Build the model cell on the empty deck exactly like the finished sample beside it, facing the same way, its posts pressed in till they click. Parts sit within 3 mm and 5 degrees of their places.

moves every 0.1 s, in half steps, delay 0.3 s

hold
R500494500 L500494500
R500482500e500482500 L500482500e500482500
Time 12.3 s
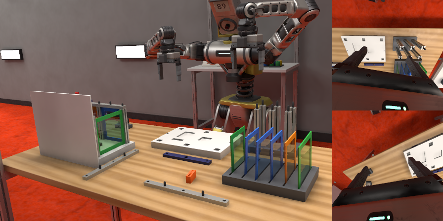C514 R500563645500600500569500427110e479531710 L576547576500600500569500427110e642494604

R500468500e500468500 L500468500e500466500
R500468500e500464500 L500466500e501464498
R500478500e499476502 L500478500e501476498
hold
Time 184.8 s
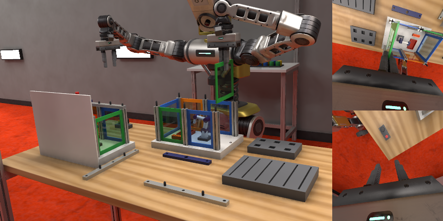C514 R426545672500600500419500441039e455522730 L551545558500600500417500555002e618513542

L500510500
L500510500
L500510500
L499510502
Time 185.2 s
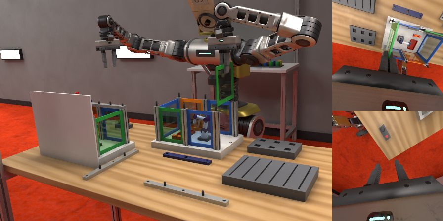C514 R426545672500600500419500441039e455522730 L551547558500600500416500555002e618514541

L499510502
L500510500
L501512498
L500512500
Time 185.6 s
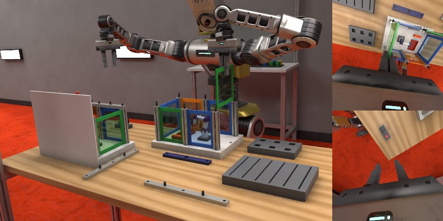C514 R426545672500600500419500441039e455522730 L551549558500600500416500555002e618515541

L500510500
L500506500
hold
hold
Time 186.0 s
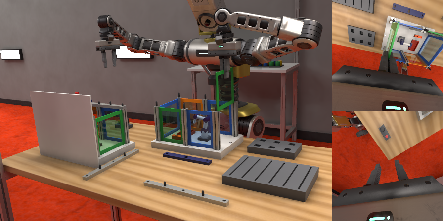C514 R426545672500600500419500441039e455522730 L551552558500600500416500555002e619516541

L500504500
L500520500
L500540500
L500556500
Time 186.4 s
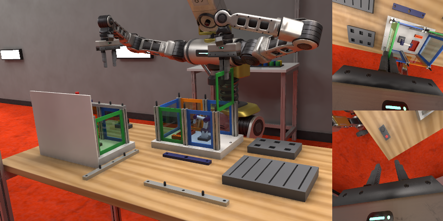C514 R426545672500600500419500441039e455522730 L551553558500600500416500555002e619517541

L500564500
L500568500
L500570500
L500568500
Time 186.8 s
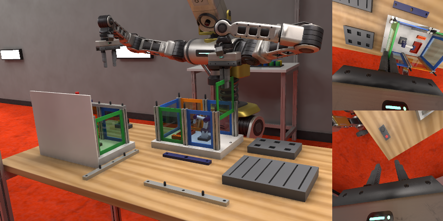C514 R426545672500600500419500441039e455522730 L551564558500600500416500555002e620521541

L500564500
L500550500e500506500
L500536500
L500526500
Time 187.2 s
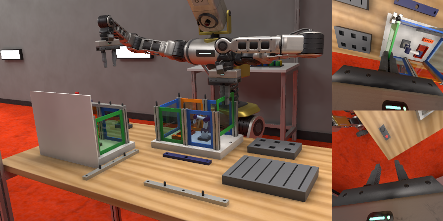C514 R426545672500600500419500441039e455522730 L551580558500600500416500555002e621526540

L500522500
L500514500
hold
hold
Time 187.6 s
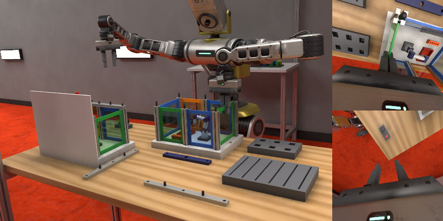C514 R426545672500600500419500441039e455522730 L551587558500600500416500555002e621526540

L500500500
hold
hold
hold
L500500500500500500514
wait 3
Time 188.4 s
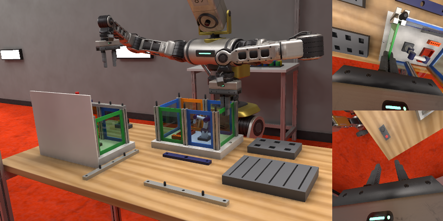C514 R426545672500600500419500441039e455522730 L551587558500600500416500555011e621526540

L500492500
L500474500
L500450500
L500428500
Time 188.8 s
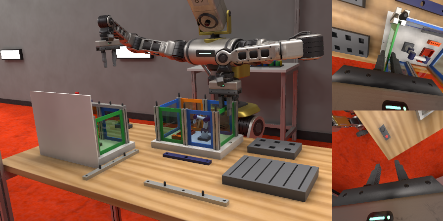C514 R426545672500600500419500441039e455522730 L551586558500600500416500555016e621526540

L500420500500500500516
L500432500
L500454500
L500480500
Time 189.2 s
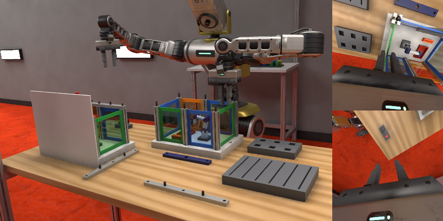C514 R426545672500600500419500441039e455522730 L551572558500600500416500555016e621523541

hold
hold
hold
hold
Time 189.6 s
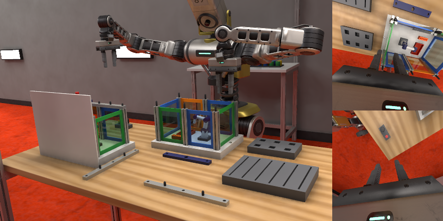C514 R426545672500600500419500441039e455522730 L551566558500600500416500555032e621522541

B500500498
B500500489
B500500475
R499500502 B500500460
B500500448
R501500503 L497500501 B500500439
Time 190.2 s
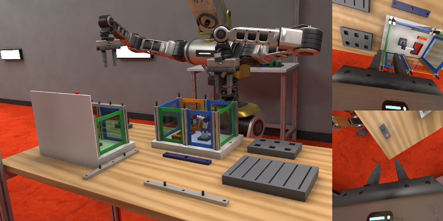C514 R427545677500600500417500444039e457522734 L548566559500600500419500558032e616522539

R501500503 B500500433
B500500429
B500500429
B500500433
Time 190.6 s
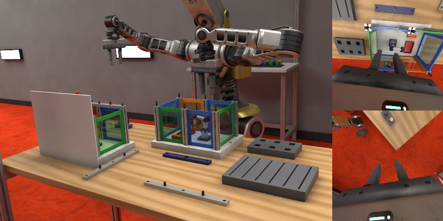C514 R433545702500600500408500460039e473522752 L530566563500600500430500572032e593521531

B500500440
B500500449
B500500461
R499500497 B500500475
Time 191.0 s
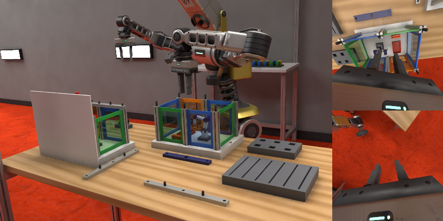C514 R444545728500600500402500480039e495522769 L511566572500600500447500585032e567521528

L503500499 B500500490
R499500497
hold
hold
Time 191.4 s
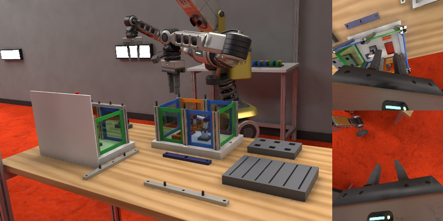C514 R451545737500600500401500489039e504522774 L504566577500600500454500589032e556521528

hold
L499506483500506500500
L497512463500512500500
L494518443500518500500
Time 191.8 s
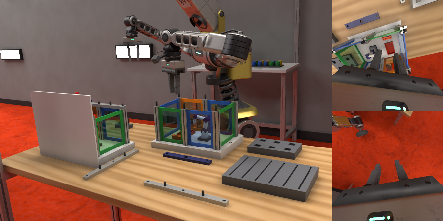C514 R450545737500600500401500488039e503522774 L504566577500600500454500589032e556522528

L492524423500522500500
L491532406500528500500
L490536396500532500500
L490538391498534499500
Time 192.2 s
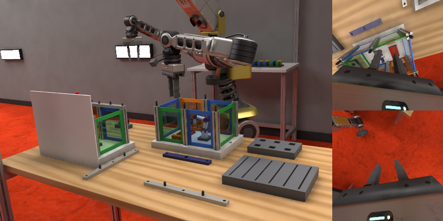C514 R450545737500600500401500488039e504522774 L503570565500600501466499594032e563527527

L490540389497536501500
L488542391499536502500
L488542391499534502500
L488540391497534501500
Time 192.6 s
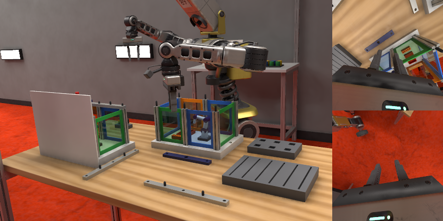C514 R450545737500600500401500488039e504522774 L501578541500600501491499600032e571532527

L488540391497534501500
L486542390500534500500
L486542390500536500500
Re502500501 L485540392497536501500e452488499
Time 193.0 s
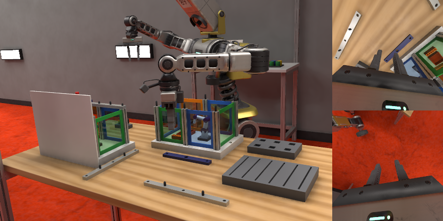C514 R450545737500600500401500488039e504522774 L499588517500600501517499599032e571533527

L487540394497534503500e441486501
L487538407499530504500
L488540422499524502500
L490542442497518501500
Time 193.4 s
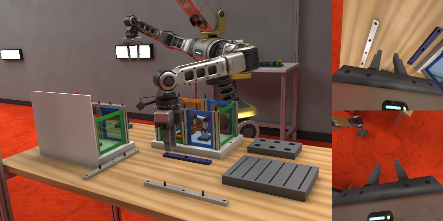C514 R450545737500600500401500488039e504522774 L497597493501600501542499591032e560531527

L491544463497512501500
L493544483
L496540494
L496524499
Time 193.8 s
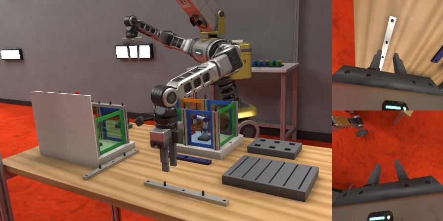C514 R450545737500600500401500488039e504522774 L496606480500600501555499584032e546534528

hold
hold
hold
L502518501500502500500
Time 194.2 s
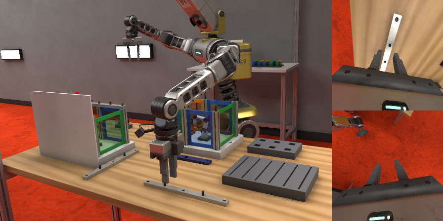C514 R450545737500600500401500488039e504522774 L496612479500600500555500584032e543537529

L501534503
L501540503500502500500
L502536501
L502520501
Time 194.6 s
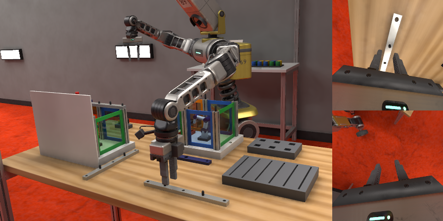C514 R450545737500600500401500488039e504522774 L496616479500600500556500583032e542539530

L497506501
hold
L500500500500500500468
hold
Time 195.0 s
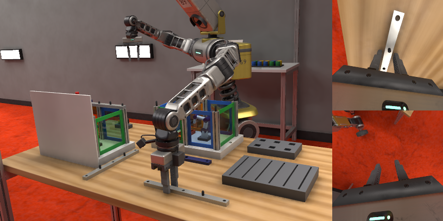C514 R450545737500600500401500488039e504522774 L496620479500600500556500583032e541541530

hold
hold
hold
hold
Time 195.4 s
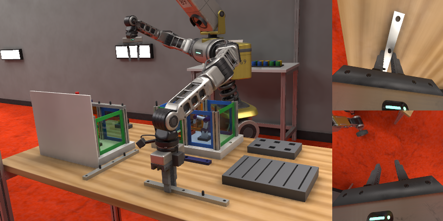C514 R450545737500600500401500488039e504522774 L496620479500600500556500583019e541541530

L501478503
L501454511
L503440535
L506436559
L507434580
L510434598
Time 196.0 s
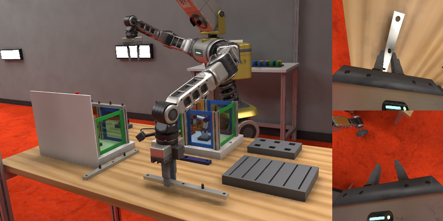C514 R450545737500600500401500488039e504522774 L496612483500600500556500583019e548536528

L509434606
L510434609
L511434607
L511434607
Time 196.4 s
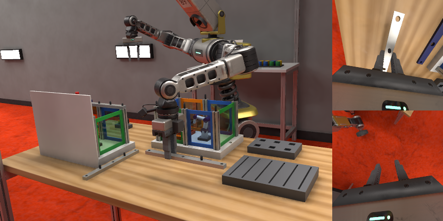C514 R450545737500600500401500488039e504522774 L498598503499600500556501583019e566533527

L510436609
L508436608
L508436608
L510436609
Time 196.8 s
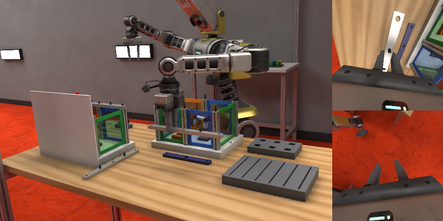C514 R450545737500600500401500488039e504522774 L500583527499600500556501583019e572533527

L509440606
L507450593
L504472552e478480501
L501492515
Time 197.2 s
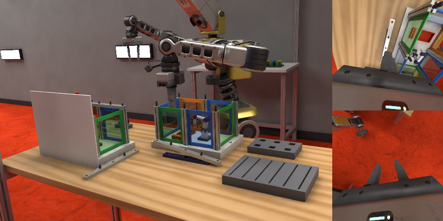C514 R450545737500600500401500488039e504522774 L502570550499600500556501583000e568530527

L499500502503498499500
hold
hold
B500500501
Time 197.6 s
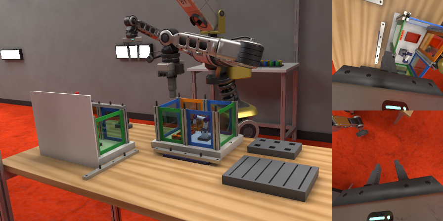C514 R450545737500600500401500488039e504522774 L502566557500600500555500583000e566528527

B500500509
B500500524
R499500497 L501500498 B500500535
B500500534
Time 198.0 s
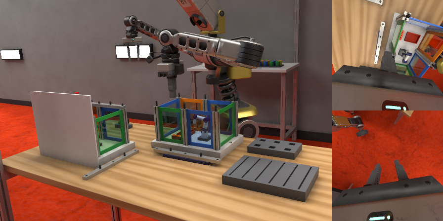C514 R450545736500600500401500487039e503522773 L503566556500600500554500584000e567528527

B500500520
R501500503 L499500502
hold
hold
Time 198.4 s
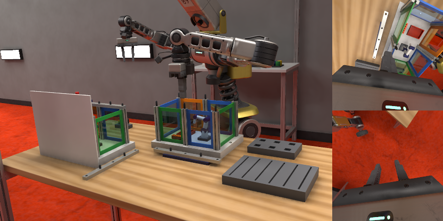C514 R443545725500600500402500478039e492522767 L513566551500600501546499589000e579528528

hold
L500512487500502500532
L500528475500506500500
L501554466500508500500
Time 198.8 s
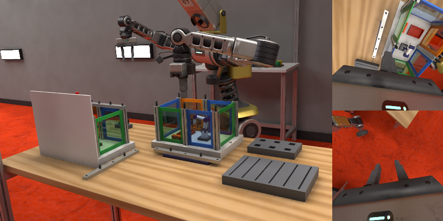C514 R443545725500600500402500479039e493522768 L512566551500600501547500588000e579528528

L499576464500508500500
L500592462500508500500
L501600466497508501500
L501590473497506501500
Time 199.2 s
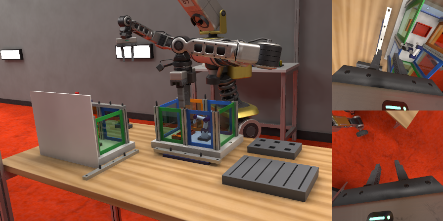C514 R443545725500600500402500479039e493522768 L513577545500600501551499586032e582531528

L501576479500506500500
L499564485
L499556491499502502500
L499548496
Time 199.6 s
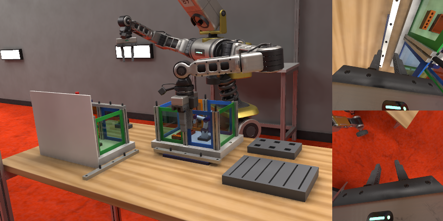C514 R443545725500600500402500479039e493522768 L513597538501600500556499583032e583533528

L501540498
L500524500
hold
hold
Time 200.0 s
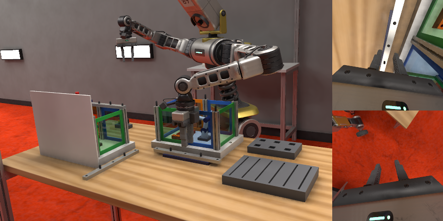C514 R443545725500600500402500479039e493522768 L513608537500600500557500582032e582534528

hold
hold
L500516500
L500532500
L502538501
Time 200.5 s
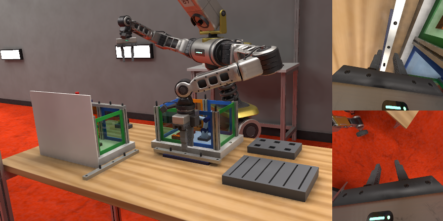C514 R443545725500600500402500479039e493522768 L513609537500600500557500582032e582534528

L502534501
L500520500
hold
L500500500
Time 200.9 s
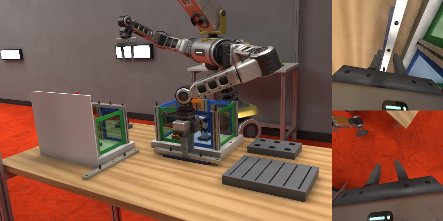C514 R443545725500600500402500479039e493522768 L513617537500600500557500582032e579535528

L500500500500500500468
hold
hold
hold
hold
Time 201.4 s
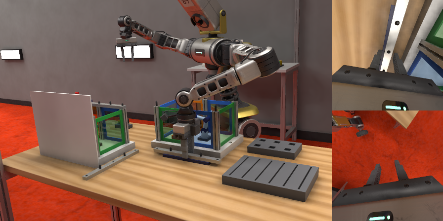C514 R443545725500600500402500479039e493522768 L513617537500600500557500582019e579535528

hold
L502478501
L501456503
L500438506
L501428509
L501432509
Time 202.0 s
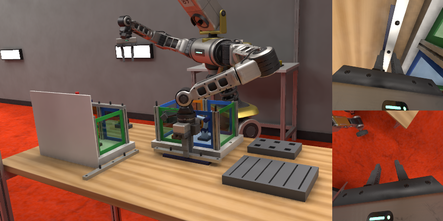C514 R443545725500600500402500479039e493522768 L513614537500600500557500582020e581535528

L501438511
L501430517
L501420522
L503428522
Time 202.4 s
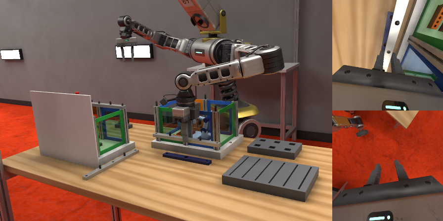C514 R443545725500600500402500479039e493522768 L513600539500600500557500582020e584534528

L503440518
L502440520
L503434524
L503438524
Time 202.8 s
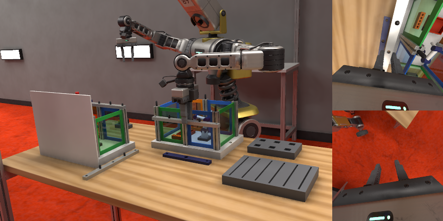C514 R443545725500600500402500479039e493522768 L514584543500600500557500582020e584532529

L502444526
L503450530500498500500e484482499
Re502496501 L505460535e485480499
L505486535
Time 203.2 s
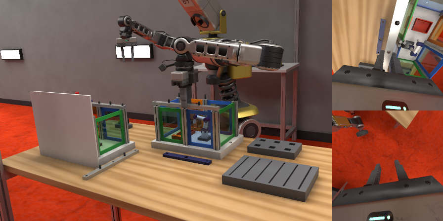C514 R443545725500600500402500479039e493522768 L514570548500600500556500583020e581530528

L503512528
L501532515
L501538504
L500524500
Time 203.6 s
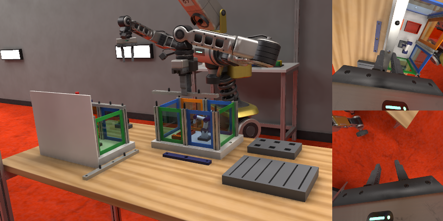C514 R443545725500600500402500479039e493521768 L515564556500600500556501583020e579528528

hold
hold
hold
L500502500500498500500
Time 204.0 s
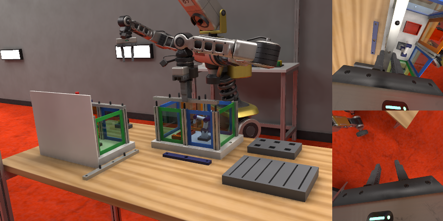C514 R443545725500600500402500479039e493521768 L515570557500600500556500583020e580529528

L499504502
L499508502
L500510500
L500510500
L500510500
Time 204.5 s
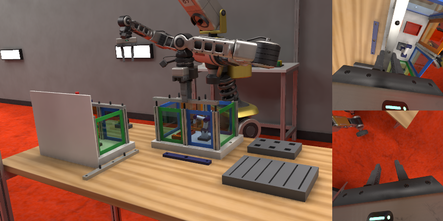C514 R443545725500600500402500479039e493521768 L515571557500600500555500583020e580529528

L500510500
L500510500
L500510500
L500510500
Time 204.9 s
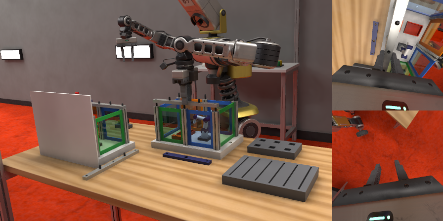C514 R443545725500600500402500479039e493521768 L515574557500600500555500583020e580530528

L500510500
L500510500
L500512500
L500508500
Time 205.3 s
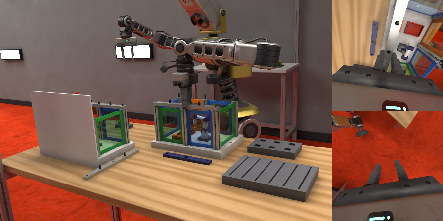C514 R443545725500600500402500479039e493521768 L515576557500600500555500583020e580530528

L500500500
hold
hold
hold
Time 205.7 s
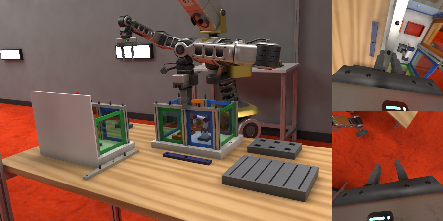C514 R443545725500600500402500479039e493521768 L515577557500600500555500583020e580530528

hold
hold
L500500500500500500514
L500500500500500500513
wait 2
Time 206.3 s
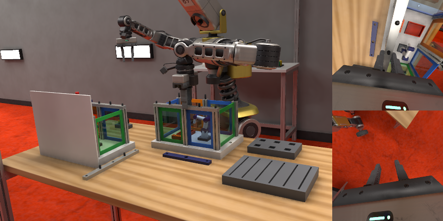C514 R443545725500600500402500479039e493521768 L515577557500600500555500583031e580530528

L500498500
L500480500
L498458499500498500500
L488452498503490499500
L476460496503484499500
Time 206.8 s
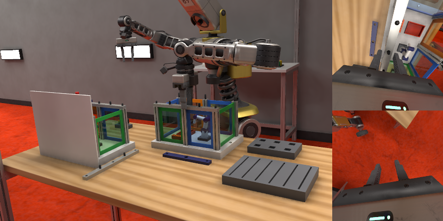C514 R443545725500600500402500479039e493521768 L515575557500600500555500583033e580530528

L468478494503478499500
L463494492503474499497
L451506490503468499500
L439516488503460499500
